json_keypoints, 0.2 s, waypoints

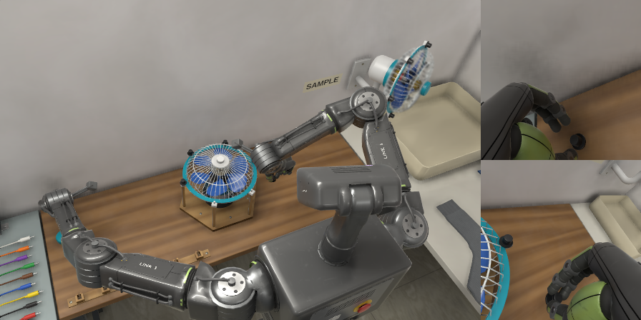R 415 -84 187, 1 -1 -100, 53 -85 1, 5, tips 15 36 124, 24 55 125, 6 57 125, -10 42 56, -22 42 51. L 624 538 36, 0 0 -100, -97 -26 0, 28, tips 15 -25 124, 24 -68 125, 6 -68 125, -10 -41 66, -22 -39 60. Base. Camera -281 403 1222, 58 -31 -76, -41 -91 6
{"right": {"points": [413.8, -82.5, 307.0, 408.2, -73.4, 186.9, 421.6, -94.5, 187.2], "thumb": [15.2, 35.6, 123.8], "index": [23.8, 54.5, 124.9], "middle": [6.1, 56.8, 125.2], "ring": [-9.9, 42.1, 56.1], "little": [-21.7, 41.7, 51.1]}, "left": {"points": [624.2, 537.8, 155.8, 601.1, 531.6, 35.8, 647.4, 544.1, 35.8], "thumb": [14.6, -25.4, 124.2], "index": [23.8, -68.5, 124.9], "middle": [6.4, -68.2, 125.4], "ring": [-9.8, -40.5, 65.9], "little": [-21.5, -39.1, 59.7]}, "base": [0.0, 0.0, 0.000]}

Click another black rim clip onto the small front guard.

{"right": {"points": [412.3, -31.4, 312.1, 407.7, -23.0, 192.1, 416.7, -40.9, 192.2], "thumb": [16.1, 46.9, 120.0], "index": [22.4, 49.1, 122.9], "middle": [5.8, 49.8, 122.2], "ring": [-10.5, 41.6, 56.7], "little": [-21.2, 41.2, 51.7]}, "left": {"points": [624.5, 537.1, 156.0, 601.5, 531.1, 36.0, 647.5, 543.4, 36.0], "thumb": [14.6, -25.5, 124.2], "index": [23.7, -69.0, 125.2], "middle": [6.4, -68.2, 125.5], "ring": [-9.8, -40.5, 66.0], "little": [-21.3, -39.1, 59.8]}}
